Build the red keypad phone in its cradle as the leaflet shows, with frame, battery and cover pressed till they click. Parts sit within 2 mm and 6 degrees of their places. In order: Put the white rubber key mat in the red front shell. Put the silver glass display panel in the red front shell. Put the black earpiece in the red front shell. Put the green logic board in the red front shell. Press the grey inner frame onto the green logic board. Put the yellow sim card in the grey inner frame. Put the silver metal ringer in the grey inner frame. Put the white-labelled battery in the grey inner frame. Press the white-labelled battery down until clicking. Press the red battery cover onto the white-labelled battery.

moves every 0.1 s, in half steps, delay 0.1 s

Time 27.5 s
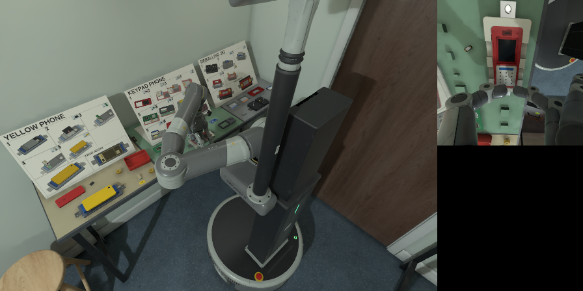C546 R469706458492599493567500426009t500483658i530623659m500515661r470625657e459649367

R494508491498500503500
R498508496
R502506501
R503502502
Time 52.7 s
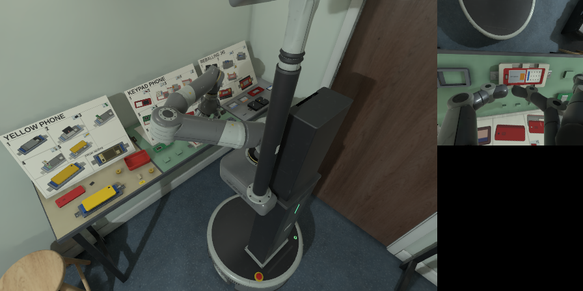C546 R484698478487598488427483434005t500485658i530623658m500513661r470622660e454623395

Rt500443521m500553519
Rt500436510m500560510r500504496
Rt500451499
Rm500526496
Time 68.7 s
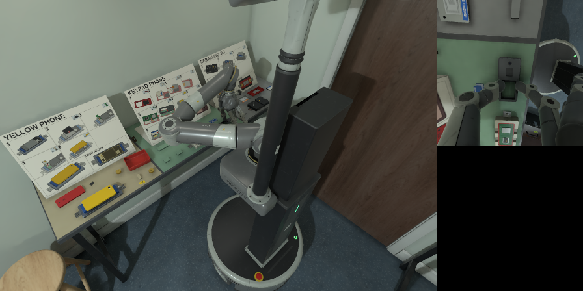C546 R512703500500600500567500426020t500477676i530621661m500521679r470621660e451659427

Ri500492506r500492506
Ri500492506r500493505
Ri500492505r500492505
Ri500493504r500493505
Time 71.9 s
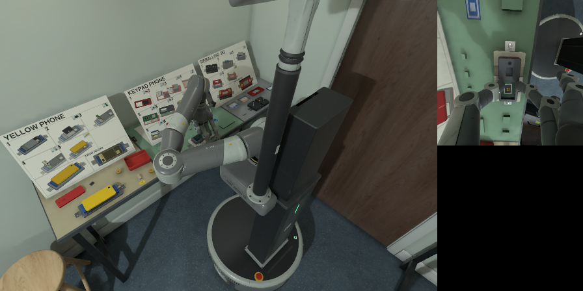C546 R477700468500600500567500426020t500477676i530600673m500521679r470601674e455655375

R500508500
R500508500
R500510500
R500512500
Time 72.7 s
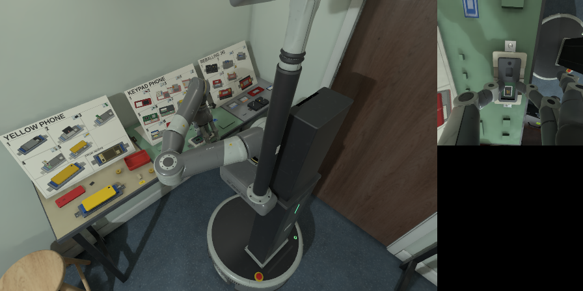C546 R477702468500600501567501426021t500477676i530600673m500521678r470601674e456656374

hold
hold
R500512500
R500504500
R500500500
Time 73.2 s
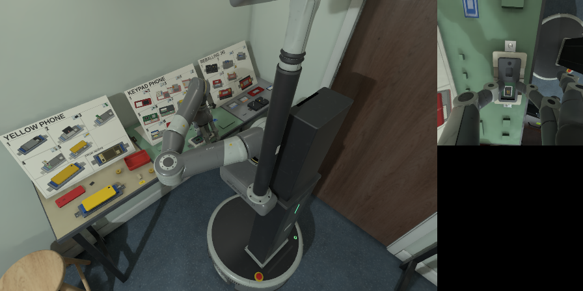C546 R477702468500600501567501426021t500477676i530600673m500521678r470601674e456656374

R500498500
R500498500t500503499i500506497m500495498r500506496
R500498500t500499499i500517490m500500499r500515490
Rt500496500i500519487m500504500r500520486
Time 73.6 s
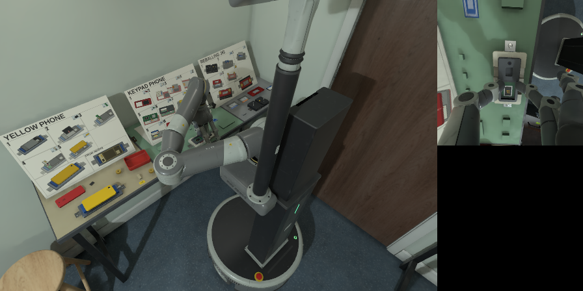C546 R477702468500600500567500426021t500477676i530602673m500521678r470602673e456655374

Rt500496500i500515489m500505500
Ri500510492r500510493
Rm500502500r500506495
hold
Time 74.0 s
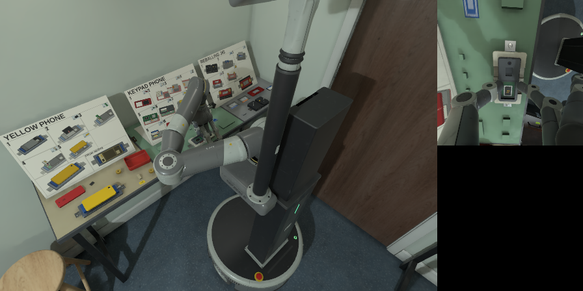C546 R477702468500600500567500426028t500474676i530623659m500525678r470622659e456655374

hold
Re499516504
Re499534509
Re499538512
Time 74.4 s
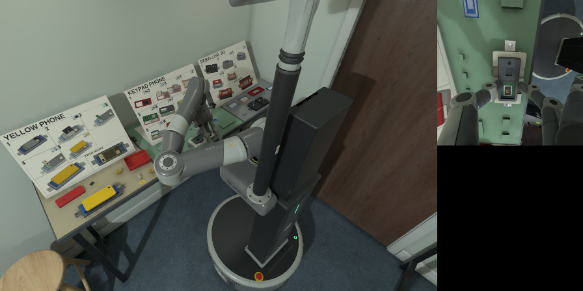C546 R477702468500600500567500426029t500473676i530624658m500525678r470625657e456657375

Re500536514
Re500536514
R500496500t500505500m500495500e499524516
R500482500e496504512
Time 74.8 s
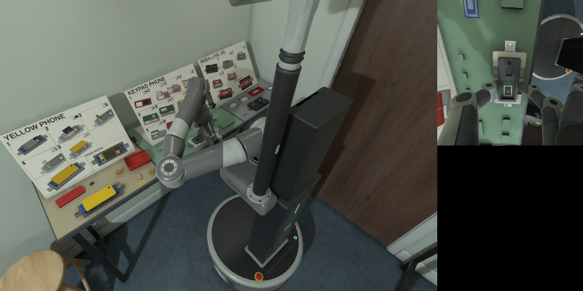C546 R477702468500600500567500426029t500473676i530624658m500525678r470625657e456665377

R498468499499496502500t500505500m500495500e495490511
R495454497501488503500t500505500m500495500
R491448489502480504500t500505500m500495500
R483448479505472506500t500502499m500497499r500499501
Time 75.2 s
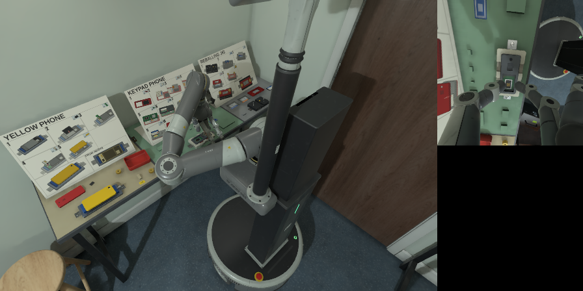C546 R476693467499600501572501430016t500479676i530624658m500519678r470625657e455664379

R474454467509468508500t500505498i500498502m500492497r500496504
R464462458508468510500t500501500i500500499m500498500r500500501
R456470450506468512500t500504499i500499501m500494498r500498502e525490439
R451476444508468513500t500506498i500496503m500491497r500495504e533500435
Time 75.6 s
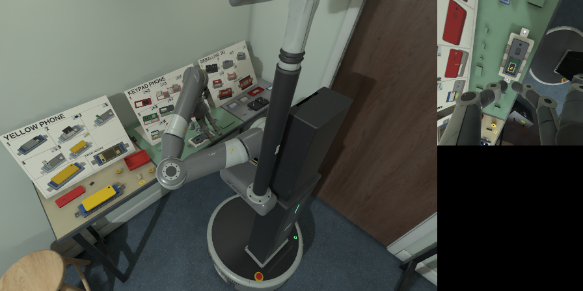C546 R469684459491599506586511450008t500483675i530622660m500513677r470624658e458659370

R446480438509470516500t500499501i500503497m500501501r500501499e540504428
R444486437507470517500i500504496m500506503
R442490436507470517500t500497502m500507503r500505496
R441492435508470520500r500505496
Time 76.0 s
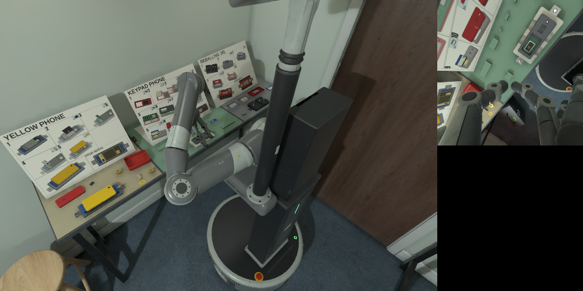C546 R457680446478597509593524473007t500483675i530623658m500513678r470621660e466660355

R440496432507470522500
R440500432505472521500e552520449
R439504431506472519500e555528453
R435506428506470516500e551532458
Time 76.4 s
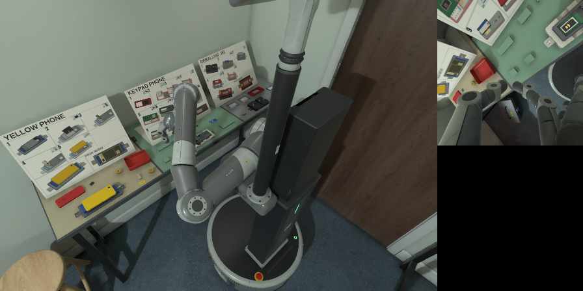C546 R443679430462592508592539496010t500482676i530625657m500515678r470623659e479664341

R434508427505468511500e535536481
R435510433503468499500e516536494
R440514439504470488500e503516502
R448516449504472481500
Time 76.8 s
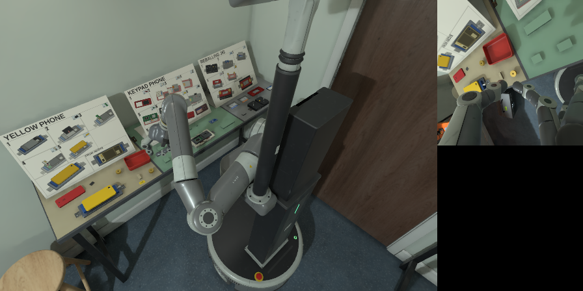C546 R428681414458591502589541519010t500482676i530625657m500515678r470623659e487672336

R453518455502474477500
R459522462503476475500
R465522466505476475500e491476503
R472528471504478473500e492472502
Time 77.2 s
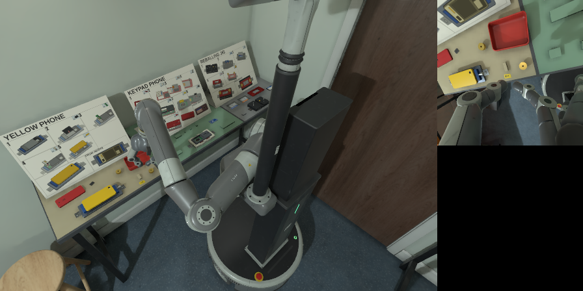C546 R419686404476597499590523538010t500482676i530625657m500515678r470623659e485669336

R475532476503478475500e489480505
R480536484503478478500e486492510
R485540487503480482500e490498508
R491544492501484488500e498508503
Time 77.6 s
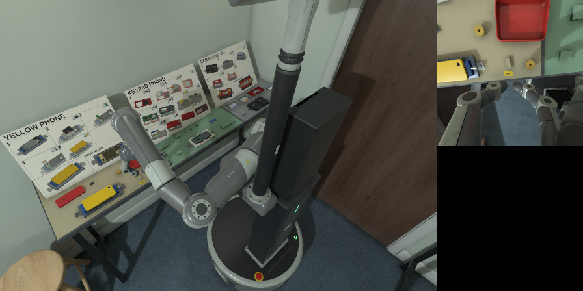C546 R414693399495600499584505553010t500482676i530625657m500515678r470623659e483665338

R497542498501490496500
R498532499500496500500
R500520500
R502508501500500500500
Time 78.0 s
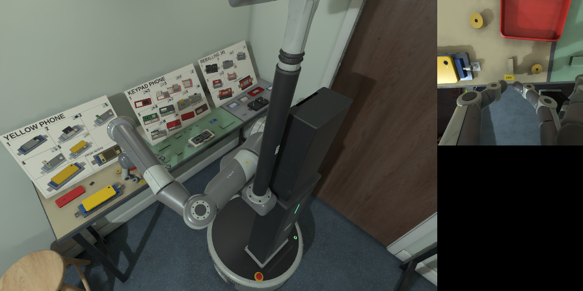C546 R413702398499600499581501559010t500482676i530625657m500515678r470623659e483668338

hold
hold
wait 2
R500510500500498500500
R502518501
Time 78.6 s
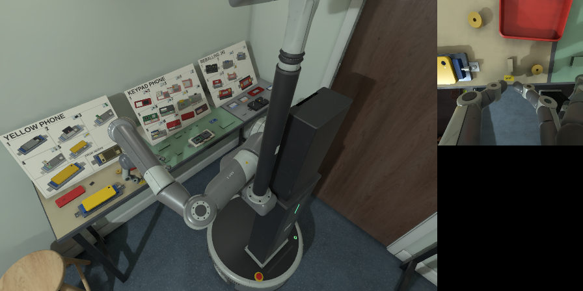C546 R413702399499600499581501559010t500482676i530625657m500515678r470623659e483669338

R502518501500498500500
R500516500
R500514500
R500510500
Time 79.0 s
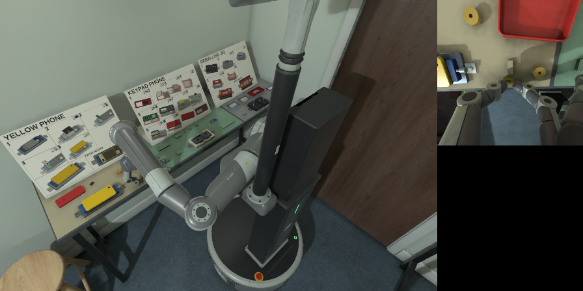C546 R413706399499600499580501560010t500482676i530625657m500515678r470623659e483672339

hold
hold
Rt500504500m500496500
Rt500505500m500495500
Rt500505500m500495500
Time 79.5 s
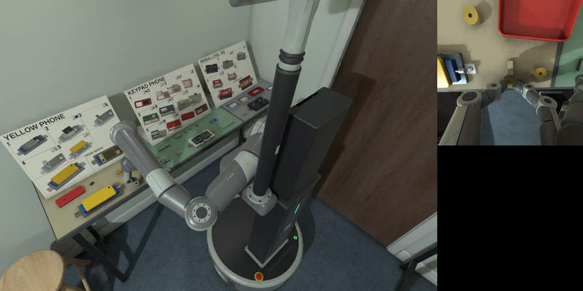C546 R413707399499600499580502560009t500483676i530625657m500515678r470623659e484672339

Rt500506500m500495500
Rt500506500m500496500
Rt500503499i500499501m500497499
Rt500505497i500495505m500492496r500498501
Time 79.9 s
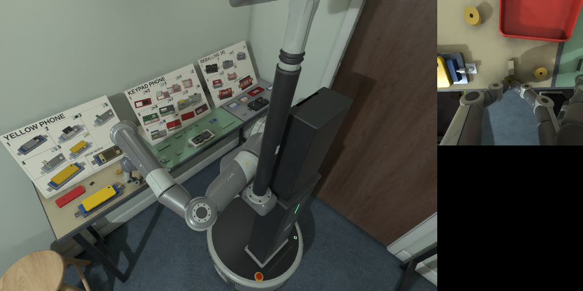C546 R413706398498600499580502560002t500486677i530625657m500511679r470623659e484672338

Ri500493506r500494505
Ri500493506r500493506
Ri500492506r500495504
Ri500492506r500497502
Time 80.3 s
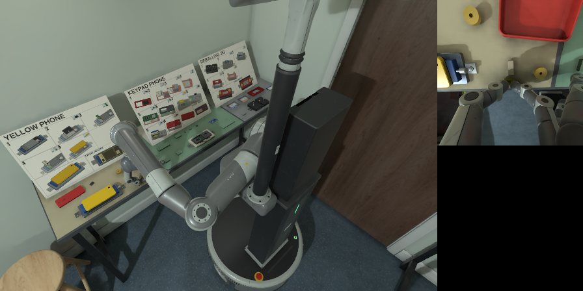C546 R413707399498600499580502560002t500485676i530618662m500510678r470615665e484672338

Ri500492506r500497502
Ri500492505
R502502501i500495503r500497502
R502494501
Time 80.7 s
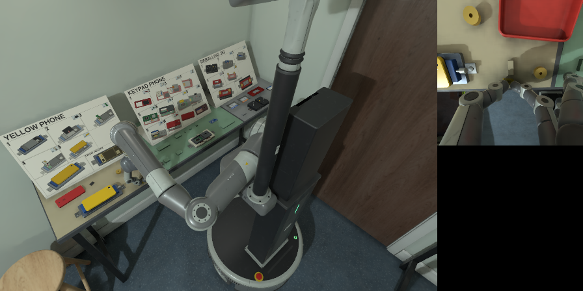C546 R413707399498600499580502560002t500485676i530609669m500510678r470611668e484672338

R502480501i500496502r500497502
R503462502501500503500
R509448508501498506500
R523440523501498513500i500496502r500498501
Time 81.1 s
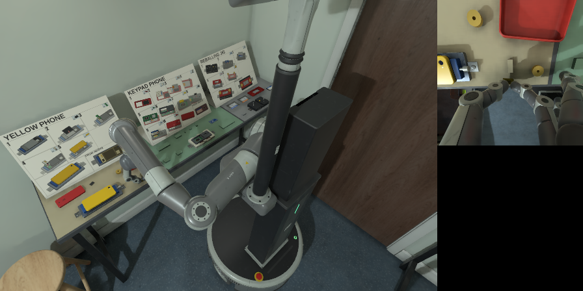C546 R413702399498600499580502560002t500485676i530604672m500510678r470609670e483669338

R537438538500498522500e502492497
R551448552501498523500
R559462563504498519500r500498501e500500500
R564474569504498515500
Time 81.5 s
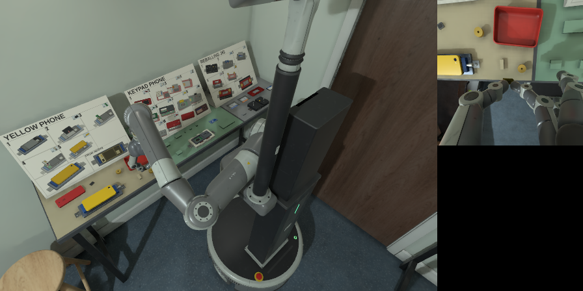C546 R421689407484599499578513562002t500485676i530600674m500510678r470606671e484667337

R566480570506498512500r500497501e489496509
R566486570507498507500
R566488570508500503500r500497501e475494522
R565492572507500500500r500497502e470486530
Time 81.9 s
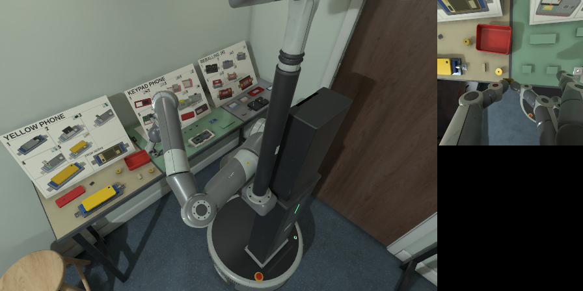C546 R435684422474596502575519564002t500485676i530600674m500510678r470603672e481666339

R565496572507500497500e467482530
R565500572506500492500e461478539
R565502572505500489500e459478542
R564506573503500485500e455478551
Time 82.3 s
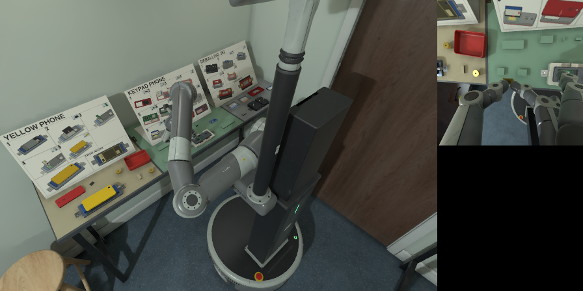C546 R450683438475597506574515565002t500485676i530600674m500510678r470600674e474662346

R562510572501498481500e452478562
R559516573498498479500e452478569
R559522570494498477500e453490575
R549534559493498478500e462510569
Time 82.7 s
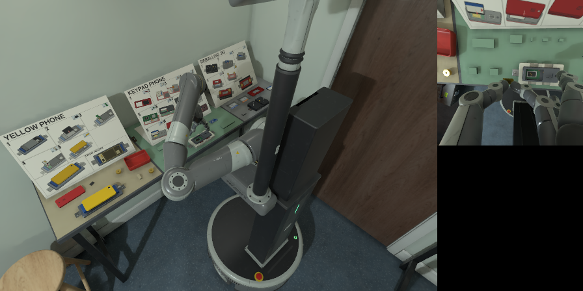C546 R464685454486599506575507566002t500485676i530600674m500510678r470600674e463656360

R537544545493498483500e473526557
R522548528496498488500
R511544515497500493500
R504534505499500497500
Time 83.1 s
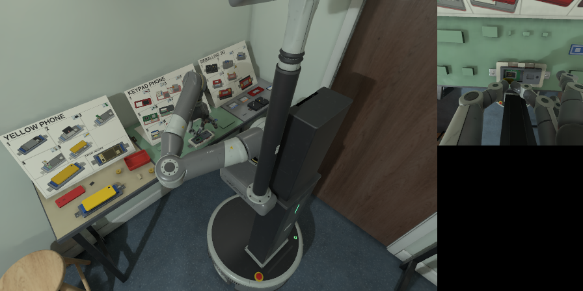C546 R472694464499600500574501567002t500485676i530600674m500510678r470600674e457659372

R502524501
hold
R500502500
hold
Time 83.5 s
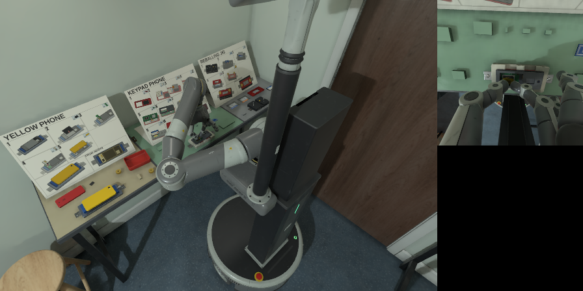C546 R473700465500600500574500567002t500485676i530600674m500510678r470600674e457663373

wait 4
R500502500
R501504498
R501508498
R500510500
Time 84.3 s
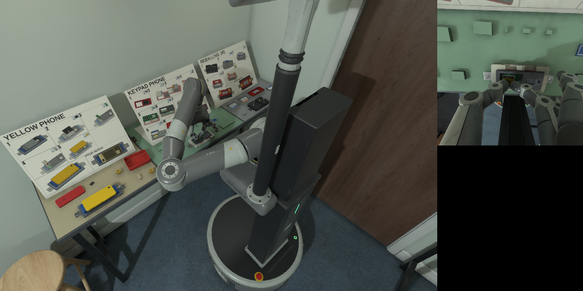C546 R473701464500600500574500567002t500485676i530600674m500510678r470600674e457663372

R500510500
R500508500
R500506500t500504498i500506496m500495497r500506496
Rt500501499i500516490m500500499r500515490
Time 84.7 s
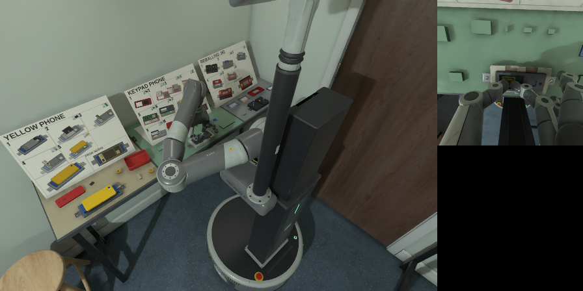C546 R473703464500600500574500567002t500485676i530600674m500510678r470600674e458664372

Rt500499500i500516489m500503500r500516490
Ri500515489m500503500r500516489
Ri500511492r500512491
Ri500506496
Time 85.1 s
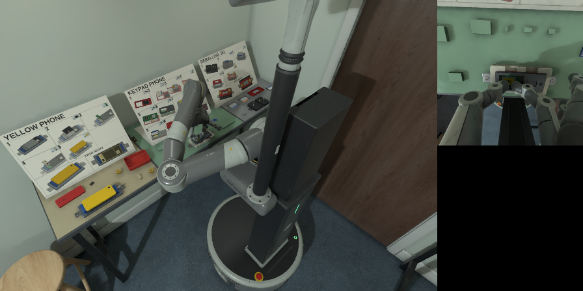C546 R473703464500600500574500567005t500485676i530619661m500513678r470619662e458665372

Rt500499500i500504497
hold
Rt500499500
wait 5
R500484500500502500500
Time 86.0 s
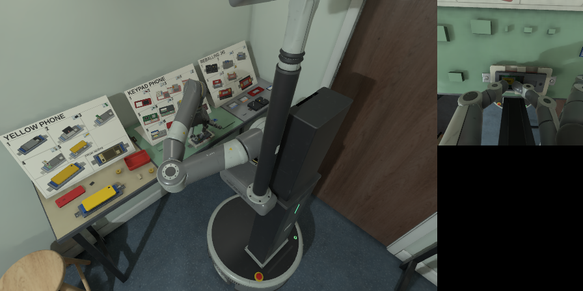C546 R473703464500600500574500567006t500484676i530625657m500514678r470624657e458665372

R500468500500504500500
R497458498500514500500
R492454494501526503500
R482454490503534507500e504462483
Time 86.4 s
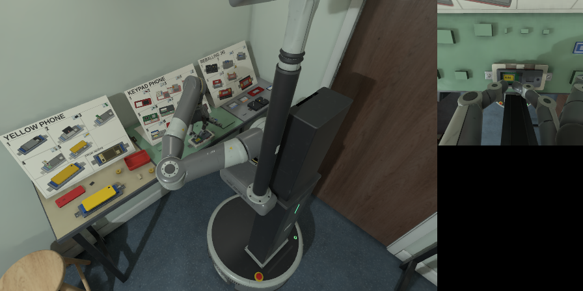C546 R473697464500600500577500563006t500484676i530625657m500514678r470624657e457660372

R474458485504538508500
R466464479503538509500
R461470475504540512500
R456474472504540515500
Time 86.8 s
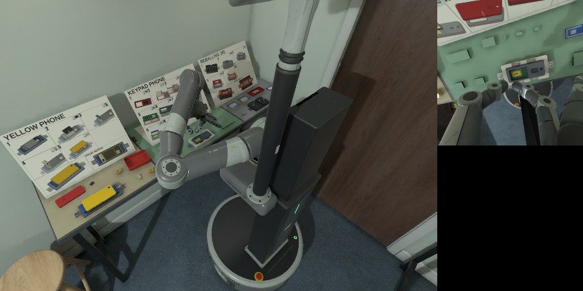C546 R467688461494600503592504539006t500484676i530625657m500514678r470624657e459651366

R450478470502536518500
R448482469500534522500
R447484468500534524500e536488452
R446486465499532526500e538498449
